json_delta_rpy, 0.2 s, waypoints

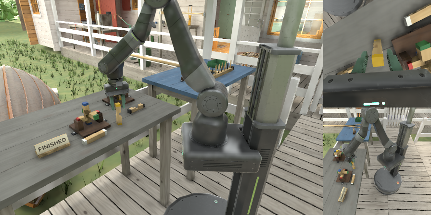R 491 -163 944, 0 0 -100, 87 50 0, 44. Base. Camera 231 778 1404, 4 -90 -44, -100 -5 0

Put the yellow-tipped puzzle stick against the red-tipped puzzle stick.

{"arm": {"position": {"x": -0.2, "y": 0.1, "z": 0.0}, "rotation": {"roll": 0.1, "pitch": -0.3, "yaw": 0.0}, "grip": 0.03}, "base": {"forward": -0.1, "left": 0.0, "turn_left": 0.0}}
